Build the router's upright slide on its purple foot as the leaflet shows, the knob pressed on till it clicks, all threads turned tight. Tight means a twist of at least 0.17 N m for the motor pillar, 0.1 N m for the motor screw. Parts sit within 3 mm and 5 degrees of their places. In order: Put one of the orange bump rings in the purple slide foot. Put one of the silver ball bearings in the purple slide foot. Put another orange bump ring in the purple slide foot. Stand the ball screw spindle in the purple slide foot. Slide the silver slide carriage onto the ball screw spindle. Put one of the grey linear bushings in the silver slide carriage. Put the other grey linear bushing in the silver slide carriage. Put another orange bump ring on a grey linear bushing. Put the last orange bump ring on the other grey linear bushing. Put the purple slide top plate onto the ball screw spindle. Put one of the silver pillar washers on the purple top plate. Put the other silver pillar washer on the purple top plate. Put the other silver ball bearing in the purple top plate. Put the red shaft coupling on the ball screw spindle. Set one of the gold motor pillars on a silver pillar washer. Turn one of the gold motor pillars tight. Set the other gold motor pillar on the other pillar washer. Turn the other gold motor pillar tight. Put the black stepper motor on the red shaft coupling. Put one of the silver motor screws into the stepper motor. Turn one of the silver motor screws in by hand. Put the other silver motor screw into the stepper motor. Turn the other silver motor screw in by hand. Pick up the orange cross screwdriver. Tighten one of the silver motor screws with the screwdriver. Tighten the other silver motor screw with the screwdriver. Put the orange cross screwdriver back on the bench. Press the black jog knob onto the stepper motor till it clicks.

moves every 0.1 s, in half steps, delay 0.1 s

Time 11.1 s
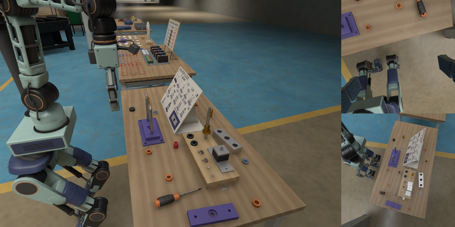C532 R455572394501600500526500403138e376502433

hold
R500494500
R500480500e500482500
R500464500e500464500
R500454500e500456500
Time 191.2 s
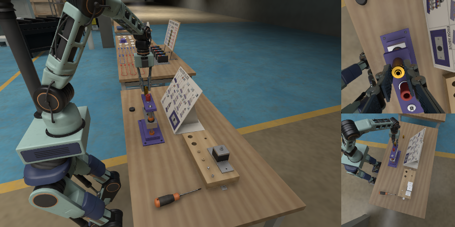C532 R469606496500600500599500514023e436499424

R500502500500612500500
R500502500500612500500
R500502500500610500500
R500502500500610500500
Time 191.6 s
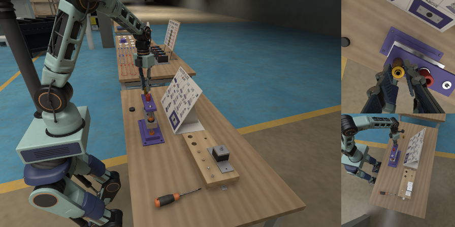C532 R469606496500600501577500436023e431497428

R500502500500612500500
R500502500500612500500
R500502500500612500500e491498509
R500502500500610500500
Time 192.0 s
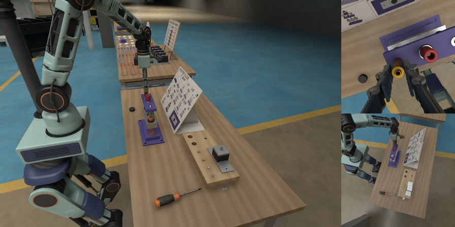C532 R469606497500600501504501400023e426496431

R500502500500612500500
R500502500500610500500
R500502500500610500500
R500502500500602500500
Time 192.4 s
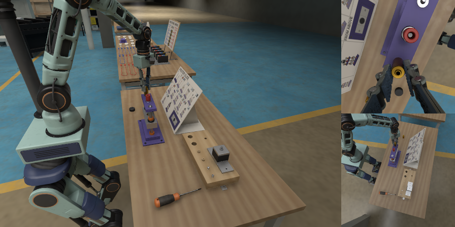C532 R469606497500600501429501430023e424495433

R500502500500564500500
R500502500500524500500
hold
hold
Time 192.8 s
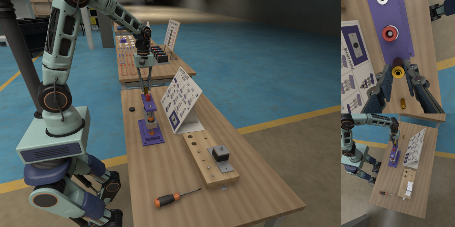C532 R469606497500600501404500472023e422495434

R500502500500496500510
R500502500500488500500
R500500500500452500500
R500498500500412500500
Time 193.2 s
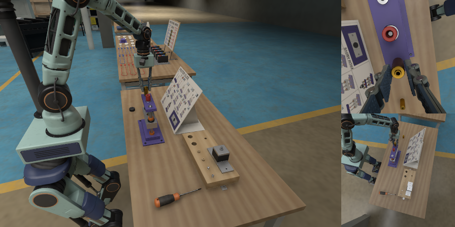C532 R469607497500600501405500469032e422495434

R500500500500392500500
R502500501500388500500e517504486
R500500500500388500500
R501500498500390500500
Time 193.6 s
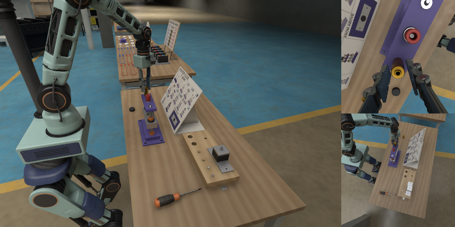C532 R469607497500600501450501413033e425496432

R500500500500388500500
R500500500500390500500
R500500500500390500500e522506485
R500500500500388500500
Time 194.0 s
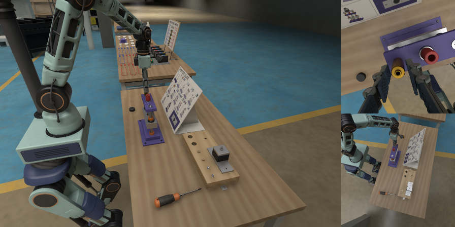C532 R469606496500600501529501404033e427496430

R500500500500390500500
R500500500500388500500
R500502500500388500500
R500502500500390500500e530514480
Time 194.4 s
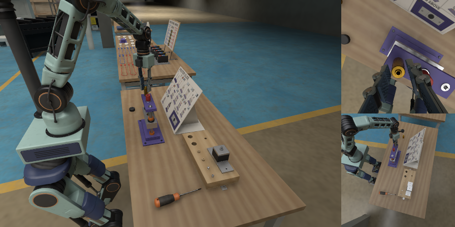C532 R469606496500600500591500458033e432498427

R500500500500390500500
R500500500500392500500
R500500500500388500500
R500500500500390500500
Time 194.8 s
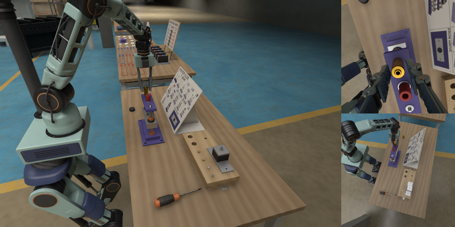C532 R469607496500600501596500528033e438501422

R500500500500390500500e542524478
R500500500500390500500
R500502500500388500500
R500502500500390500500
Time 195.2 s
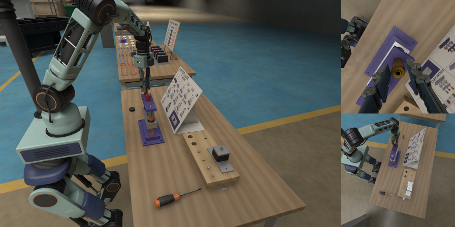C532 R469607496500600500535500594033e446505417

R500500500500390500500
R500500500500396500477e543540480
R500500500500436500500
R500500500500482500500
